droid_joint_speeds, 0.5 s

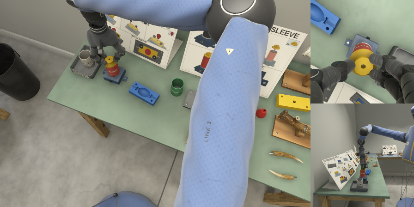R joints 108 5 -108 88 -73 19 71, 765 147 143, 0 1 -100, -21 98 1, 24, tips 0 -24 176, 15 21 177, -15 24 177. Torso joints 626. Base. Camera 285 -169 901, 38 10 -92, 21 -98 -2

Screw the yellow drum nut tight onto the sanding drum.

[-0.15, 0.03, 0.21, -0.04, -0.21, -0.15, 1.80, 0.94, 0.000, 0.000, 0.000, 0.000, 0.000, 0.000, 0.000, 0.000, 0.000, 0.002, 0.000, 0.000, 0.000]
